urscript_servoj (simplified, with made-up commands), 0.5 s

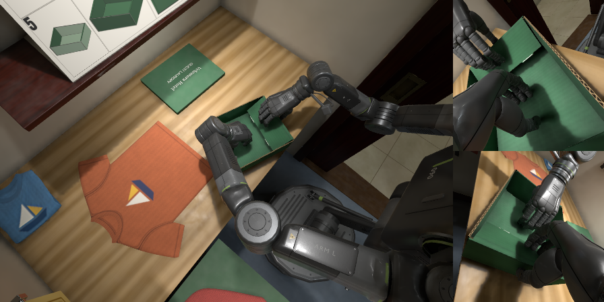R joints 29 12 -23 97 -135 83 150, 473 -51 63, 3 6 -100, 47 88 7, 42, tips 15 19 124, 21 76 125, 4 78 125, -12 75 122, -28 76 110. L joints 72 21 -90 51 119 -71 -92, 517 91 17, 0 -1 -100, 37 93 0, 37, tips 16 -21 124, 21 -73 125, 4 -73 125, -13 -73 122, -27 -75 109. Torso joints 322. Base. Camera 368 413 857, 19 -31 -93, -76 -64 6
right: servoj([0.5074, 0.2028, -0.4029, 1.6945, -2.3529, 1.4437, 2.6149])
right: rq_move(143)
right: set_thumb([0.015, 0.019, 0.124])
right: set_index([0.021, 0.076, 0.125])
right: set_middle([0.004, 0.078, 0.125])
right: set_ring([-0.012, 0.075, 0.122])
right: set_little([-0.028, 0.076, 0.110])
left: servoj([1.2591, 0.3578, -1.5707, 0.8852, 2.0813, -1.2332, -1.6117])
left: rq_move(157)
left: set_thumb([0.016, -0.021, 0.124])
left: set_index([0.021, -0.073, 0.125])
left: set_middle([0.004, -0.073, 0.125])
left: set_ring([-0.013, -0.073, 0.122])
left: set_little([-0.027, -0.075, 0.109])
set_torso([0.322])
set_base([0.000, 0.000, 0.0000])

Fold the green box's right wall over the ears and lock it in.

right: servoj([0.5473, 0.2010, -0.4316, 1.6368, -2.3476, 1.4774, 2.5841])
right: rq_move(142)
right: set_thumb([0.015, 0.018, 0.125])
right: set_middle([0.003, 0.074, 0.125])
right: set_ring([-0.012, 0.076, 0.122])
right: set_little([-0.028, 0.078, 0.110])
left: servoj([1.2381, 0.3518, -1.5760, 0.8654, 2.0762, -1.2261, -1.6302])
left: rq_move(169)
left: set_thumb([0.017, -0.023, 0.125])
left: set_index([0.021, -0.069, 0.125])
left: set_middle([0.004, -0.073, 0.124])
left: set_ring([-0.013, -0.072, 0.122])
